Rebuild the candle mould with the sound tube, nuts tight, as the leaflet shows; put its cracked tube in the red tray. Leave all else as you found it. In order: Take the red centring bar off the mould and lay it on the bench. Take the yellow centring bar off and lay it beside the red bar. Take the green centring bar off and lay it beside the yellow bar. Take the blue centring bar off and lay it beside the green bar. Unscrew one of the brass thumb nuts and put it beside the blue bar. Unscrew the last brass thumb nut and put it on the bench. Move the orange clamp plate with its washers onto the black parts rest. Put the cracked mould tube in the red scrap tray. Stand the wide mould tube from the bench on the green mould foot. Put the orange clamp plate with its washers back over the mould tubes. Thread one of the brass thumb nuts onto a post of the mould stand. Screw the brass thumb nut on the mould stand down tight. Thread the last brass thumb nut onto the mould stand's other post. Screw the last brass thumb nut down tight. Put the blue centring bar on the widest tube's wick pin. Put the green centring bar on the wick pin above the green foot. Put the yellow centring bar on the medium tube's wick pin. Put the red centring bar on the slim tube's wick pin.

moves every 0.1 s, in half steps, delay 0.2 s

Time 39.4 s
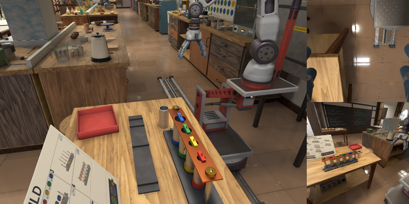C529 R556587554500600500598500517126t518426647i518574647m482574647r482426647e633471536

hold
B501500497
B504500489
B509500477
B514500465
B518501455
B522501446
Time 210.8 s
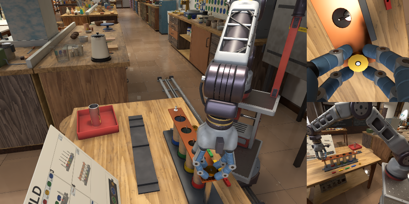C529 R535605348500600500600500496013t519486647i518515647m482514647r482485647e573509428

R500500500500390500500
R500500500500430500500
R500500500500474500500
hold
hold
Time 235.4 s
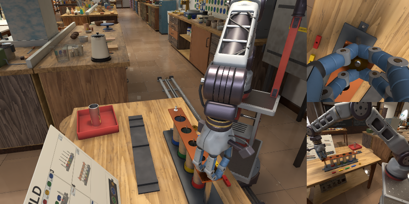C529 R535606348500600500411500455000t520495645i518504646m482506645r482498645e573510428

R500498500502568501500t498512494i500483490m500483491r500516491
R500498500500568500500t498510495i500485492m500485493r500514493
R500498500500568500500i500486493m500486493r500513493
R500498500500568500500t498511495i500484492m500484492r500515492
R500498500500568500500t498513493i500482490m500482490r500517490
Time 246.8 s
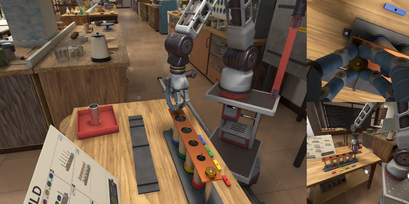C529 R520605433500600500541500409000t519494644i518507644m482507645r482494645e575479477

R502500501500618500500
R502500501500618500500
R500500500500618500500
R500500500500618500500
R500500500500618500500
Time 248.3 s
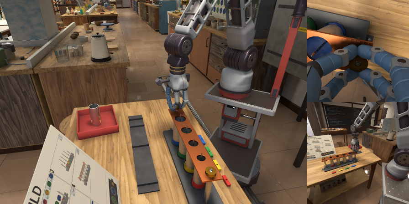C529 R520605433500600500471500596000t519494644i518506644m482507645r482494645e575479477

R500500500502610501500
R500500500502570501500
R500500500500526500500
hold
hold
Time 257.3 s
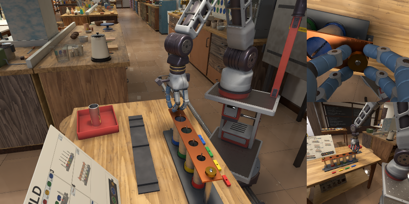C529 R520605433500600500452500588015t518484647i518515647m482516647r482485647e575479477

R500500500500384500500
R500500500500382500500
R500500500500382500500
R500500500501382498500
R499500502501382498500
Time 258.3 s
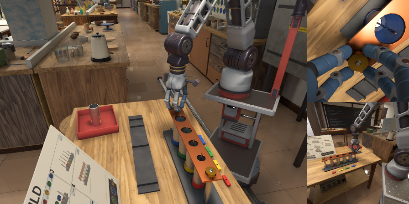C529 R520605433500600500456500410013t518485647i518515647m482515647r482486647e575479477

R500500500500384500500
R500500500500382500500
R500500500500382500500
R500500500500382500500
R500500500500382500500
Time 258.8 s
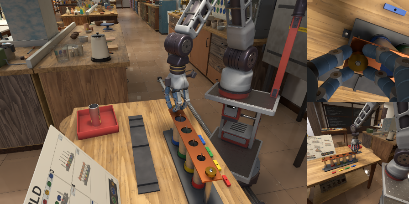C529 R520605433500600500559500419013t518485647i518515647m482515647r482486647e575479477

R500500500500382500500
R500500500500382500500
R500500500500390500500
R500500500500432500500
R500500500500476500500
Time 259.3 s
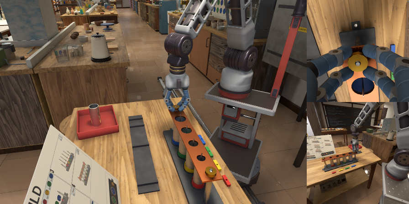C529 R520605433500600500599500516013t518485647i518515647m482515647r482486647e575479477

R500500500500496500500
hold
Rt500502500i500498500m500498500r500502500
R500500500500504500500t500505500i500495500m500495500r500505500
R500500500500510500500i500494500m500495500r500505500
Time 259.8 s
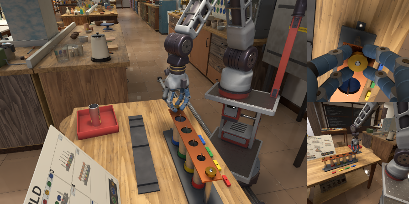C529 R520605433500600500589500545013t518485647i518515647m482515647r482486647e575479477

R500500500500522500500t500505500i500494500m500495500r500505500
R500500500500538500500t500499500i500494500m500500499r500501500
R500500500500568500500t500502499i500497499m500496499r500503499
R500500500500600500500t500507497i500492496m500490496r500509496
R500500500500614500500t500511496i500487493m500485494r500514494
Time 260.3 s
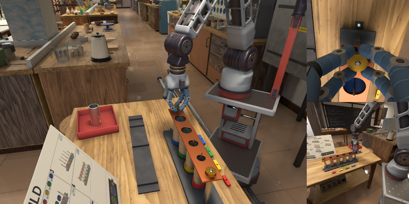C529 R520605433500600500597500523003t518489647i518507647m482512647r482490647e575479477

R500500500500618500500t500511496i500486493m500485493r500515493
R500498500500618500500t500509496
R500498500500618500500m500486494
R500498500500618500500r500514494
R500498500500618500500
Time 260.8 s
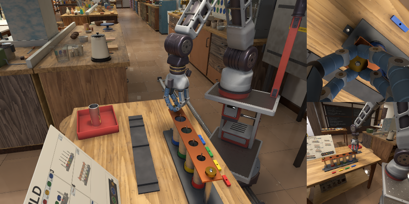C529 R520605433500600500568500427000t519494645i518505646m482507646r482493646e575479477

R500498500500618500500
R500498500500618500500
R499498502500618500500
R499498502500618500500
R500498500500618500500
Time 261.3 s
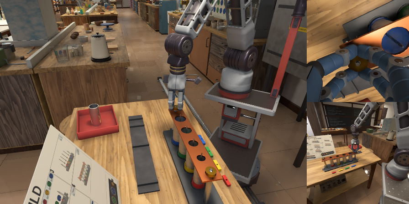C529 R520606433500600500466500406000t519494645i518505646m482507646r482494646e575479477

R500498500500618500500
R500498500500618500500
R499498502500618500500
R499498502500618500500
R502498501500618500500
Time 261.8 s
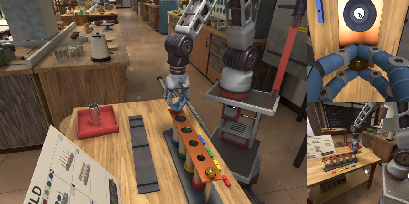C529 R520606433500600500401500487000t519494645i518505645m482507646r482494646e575479477

R502498501500618500500
R500498500500618500500
R500498500500618500500
R502498501500618500500
R502498501500618500500
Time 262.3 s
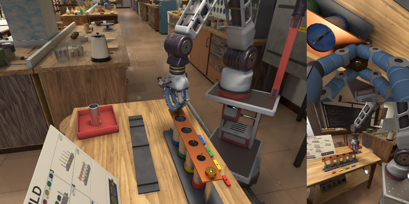C529 R520606433500600500443500582000t519494645i518504645m482507646r482494646e575479476

R500498500500618500500
R500498500502618501500
R500498500502610501500
R500498500500568500500
R500498500500526500500
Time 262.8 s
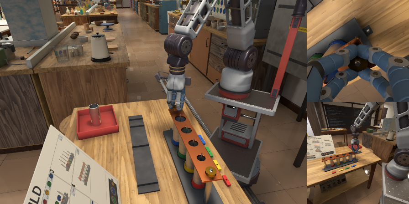C529 R520606433500600500546500589000t519494645i518504645m482507646r482494646e575479477

Rt499506497i500490495m500488495r500512494
Rt499505498i500492496m500491496r500510495
R500498500500498500500
R500498500500496500500t499502499i500496498m500495497r500505497
R500498500500490500500t500496500i500504500m500502499r500498499
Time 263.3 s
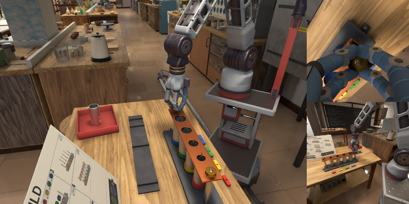C529 R520606433500600500563500578000t519494646i518505646m482507646r482493646e575479477

R500498500500478500500t500492501i500509501m500506500r500493500
R500498500500462500500t500492501i500509501m500507501r500493501
R500498500500432500500t499493501i500508501m500507501r500493501
R500500500500400500500t499498500m500505501r500497500
R500500500500386500500i500501500m500502501
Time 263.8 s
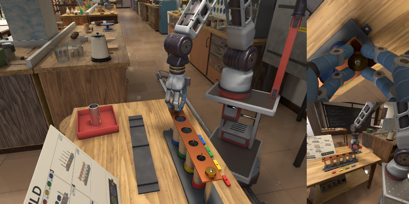C529 R520605433500600500544500590011t519486646i518513647m482513646r482487647e575479477

R502500501500382500500t500501500i500499500m500499500r500501500
R502500501498382499500
R500500500498382499500
R498502499500382500500
R500500500500382500500
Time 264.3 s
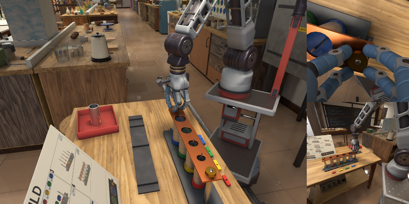C529 R520605433500600500443500582013t518485647i518515647m482515647r482485647e575479477

R500500500498382499500
R499500502498382499500
R500500500500382500500
R500500500500382500500
R500500500500382500500
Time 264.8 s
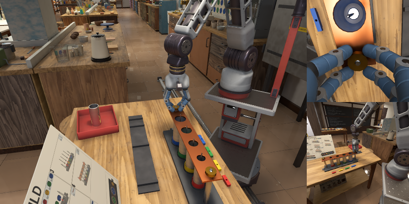C529 R520605433500600500401500487013t518485647i518515647m482515647r482486647e575479477

R500500500500384500500
R500500500500384500500
R500500500500382500500
R500500500500382500500
R500500500500382500500
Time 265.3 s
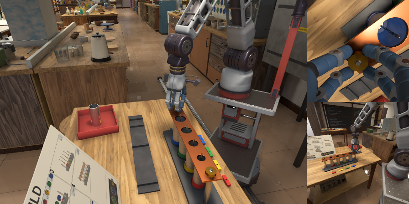C529 R520605433500600500476500403013t518485647i518515647m482515647r482486647e575479477

R500500500501382498500
R500500500501382498500
R500500500500382500500
R500500500498382499500
R500500500500382500500
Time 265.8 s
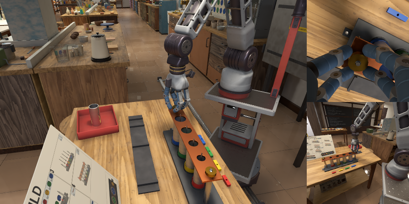C529 R520605433500600500568500427013t518485647i518515647m482515647r482486647e575479477

R500500500500382500500
R500500500500382500500
R500500500500390500500
R500500500500432500500
R500500500500474500500
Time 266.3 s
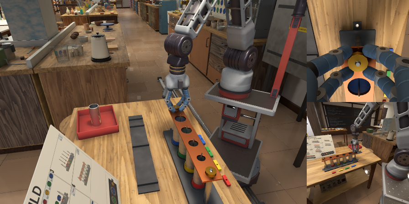C529 R520606433500600500596500526013t518485647i518515647m482515647r482486647e575479477

hold
hold
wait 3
R500502500
hold
hold
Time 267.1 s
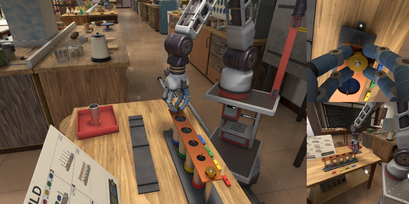C529 R520606433500600500589500546013t518485647i518515647m482515647r482486647e575479477

hold
R500500500500504500500t500503500i500496500m500497500r500504500
R500500500500510500500t500505500i500495500m500495500r500505500
R500500500500522500500t500505500i500494500m500495500r500505500
R500500500500538500500t501500500i500494500m500499500r500506500
R500500500500570500500t500499500i500494500r500500499
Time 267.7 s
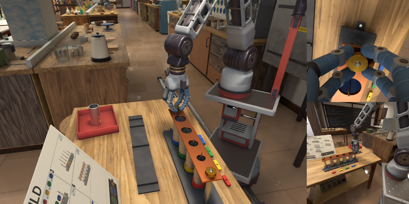C529 R520606433500600500591500541007t518488647i518511647m482513647r482489647e575479476

R500500500500600500500t500503499i500496498m500495498r500504498
R500500500500614500500t500508497i500492496m500489496r500509496
R500500500500618500500t500511496i500488493m500485494r500514494
R500500500500618500500t500510496i500487493m500486494r500514494
R500498500500618500500m500487494
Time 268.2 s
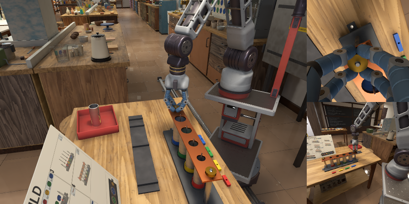C529 R520606433500600500588500453000t519492646i518506646m482508646r482493646e575479476

R500498500500618500500m500487494r500513494
R500498500500618500500
R500498500500618500500t499507497
R500498500500618500500
R500498500500618500500
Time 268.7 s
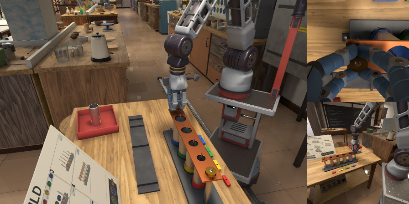C529 R520606433500600500510500400000t519494645i518505645m482507645r482494646e575479476

R500498500500618500500
R500498500500618500500
R500498500500618500500
R500498500500618500500
R500498500500618500500
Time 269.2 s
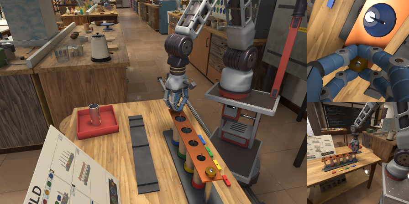C529 R520606433500600500416500446000t519495645i518505645m482507645r482494646e575479476

R500498500500618500500
R500498500500618500500
R502498501500618500500
R502498501500618500500
R500498500500618500500
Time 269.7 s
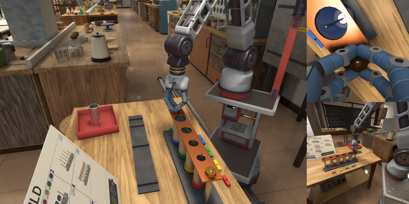C529 R520606433500600500413500550000t519495645i518505645m482507645r482494646e574479476

R500498500500618500500
R502498501500618500500
R502498501500618500500
R500498500500618500500
R500498500502610501500
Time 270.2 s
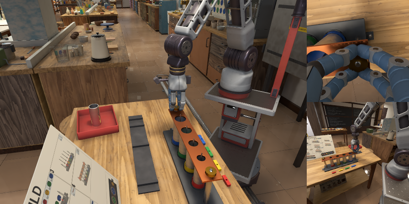C529 R520606433500600500504500600000t519495645i518505645m482507645r482494646e574479476

R500498500502570501500
R500498500500526500500
Rt499506497i500489495m500489495r500511495
Rt499504498i500492496m500491496r500509496
hold
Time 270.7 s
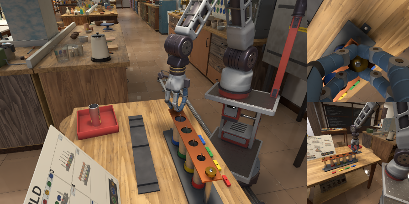C529 R520606433500600500563500578000t519495645i518505645m482507645r482494646e575479476

hold
hold
R500496500
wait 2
R500496500500496500500
R500496500500490500500t500502499i500496498m500495498r500505497
R500496500500480500500t500496501i500503500m500502500r500498500
R500496500500464500500t499492501i500508501m500507501r500493500
R500498500500430500500t499491501i500508500m500508501r500493500
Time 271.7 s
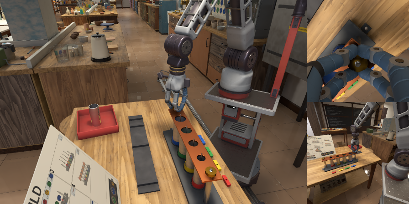C529 R520606433500600500556500583000t519493645i518507646m482507646r482492646e575479476

R500498500500400500500t499493501i500507501m500507501r500494501
R500500500500386500500i500504500m500505500r500497500
R500500500500382500500t501500500i500501500m500501500
R500502500500382500500t500501500m500499500r500501500
R500500500500382500500i500499500
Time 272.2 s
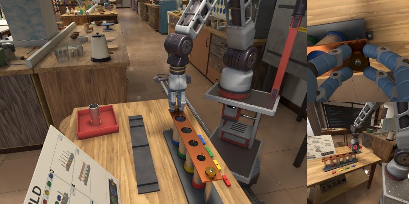C529 R520606433500600500483500599015t518484647i518515647m482516646r482485646e575479477

R502500501500382500500t500501500
R502500501500382500500
R500500500500382500500
R500500500501382498500
R500500500501382498500
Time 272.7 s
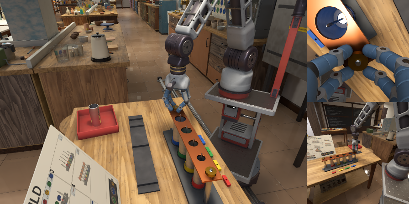C529 R520606433499600500405499530013t518485647i518514646m482515647r482486647e575479477

R500500500498382499500
R500500500498384499500
R499500502500384500500
R500500500500382500500
R500500500500382500500
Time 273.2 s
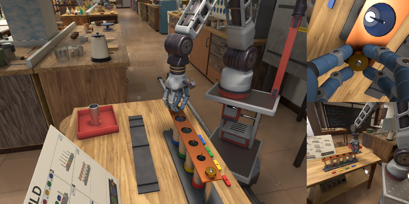C529 R520606433500600500429500430013t519486647i518514646m482515647r482486647e575479477

R500500500500382500500
R500500500500382500500
R500500500500382500500
R500500500500382500500
R500500500500382500500
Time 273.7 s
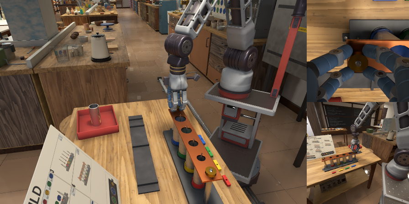C529 R520606433500600500530500405013t519486647i518514646m482515647r482486647e575479477

R500500500500382500500
R500500500500382500500
R500500500500382500500
R500500500500382500500
R500500500500390500500
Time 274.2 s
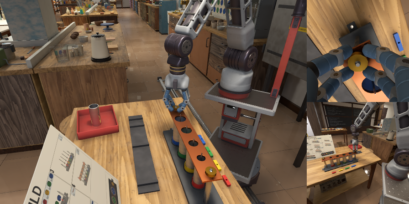C529 R520606433500600500599500483013t519486647i518514646m482515647r482486647e575479477

R500500500500432500500
R500500500500476500500
R500500500500496500500
hold
Rt500502500i500499500m500498500r500502500
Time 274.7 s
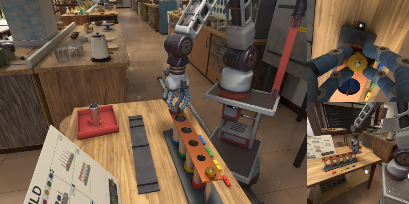C529 R520606433500600500589500545013t519486647i518514646m482515647r482486647e575479477

R500500500500504500500t500505500i500495500m500495500r500505500
R500500500500510500500t500505500r500505500
R500500500500522500500t500506500i500495500m500495500r500505500
R500500500500538500500t500500499i500495500m500500499r500500499
R500500500500568500500i500495500m500500499
R500500500500598500500t500504498i500497498m500494498r500505498
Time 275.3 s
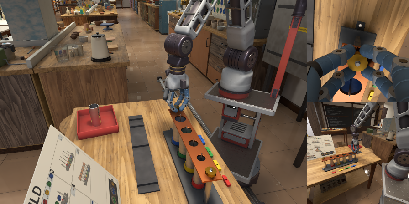C529 R520606433500600500593500538004t519490647i518510647m482512647r482489647e575479477

R500500500500612500500t500512496i500490494m500485494r500514494
R500500500500616500500t500516494i500483491m500479491r500521491
R500500500500616500500t500515493i500480489m500478489r500522489
R500498500500616500500
R500498500500616500500t499512494r500519490
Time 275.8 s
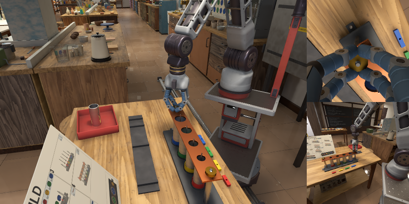C529 R520606433500600500589500454000t519494646i518506645m482507645r482494645e575479477

R500498500501616498500r500519490
R500498500501616498500
R500498500500616500500
R500498500500616500500
R500498500500616500500
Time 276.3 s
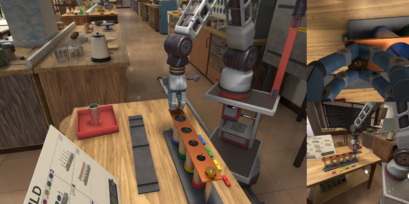C529 R520606433500600500502500400000t520497645i518505645m482505645r482496645e574479476

R500498500502616501500
R500498500502616501500
R500498500500616500500
R500498500500612500500
R500498500500596500500t499508496i500488494m500487494r500512494
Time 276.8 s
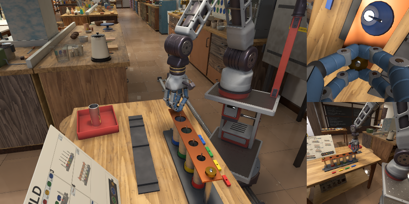C529 R520606433500600501413500451000t520497645i518505645m482505645r482496645e574479476

R500498500500578500500i500488494
R502498501499570502500t498511495i500486493m500484492r500514493
R500498500500566500500t498513493i500484491m500481490r500516491
R500498500500550500500t498510495i500486493m500484492r500514493
R500498500500532500500t498508496i500488494m500486493r500512494
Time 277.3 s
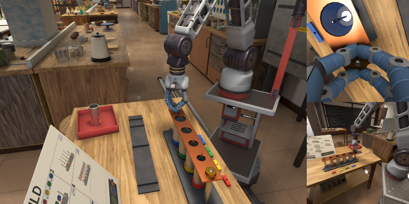C529 R520606433500600500405500532000t520496645i518504645m482506645r482497645e575479476

R500498500500524500500t498510495i500487493m500485492r500513493
R500498500500522500500t499511494i500485492m500483491r500515492
R500498500500522500500t499513493i500483490m500481489r500517490
R500498500500526500500i500481490m500480489r500518490
R500498500500542500500
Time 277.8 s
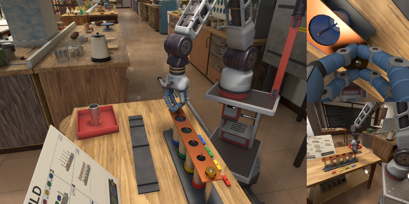C529 R520606433500600500421500561000t520496646i518504645m482506645r482497645e574479476

R500498500502558501500
R500498500502566501500
R500498500500564500500
R500498500500550500500
R500498500500532500500
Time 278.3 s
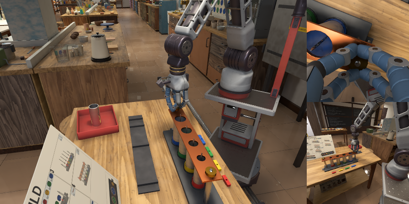C529 R520606433500600500458500591000t520495646i518503645m482506645r482498644e575479476

R500498500500524500500i500482489
R500500500500498500500
hold
hold
hold
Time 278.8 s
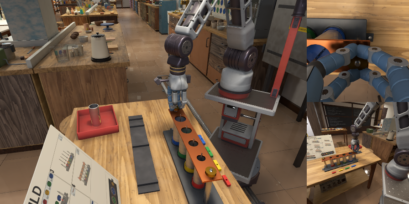C529 R520606433500600500476500597000t520495646i518503645m482506645r482499644e575479477

hold
R500500500
Rt498509495i500488493m500486493r500510494
Rt499495499i500503499m500501499r500495500
Rt499484501i500516501m500514501r500482502
R500498500t499482501i500519502m500517501r500479502
R500496500t499486501i500521502m500518501r500477503
R500494500t499495501i500514502m500508501r500484502
R500490500i500504501m500502501r500496501
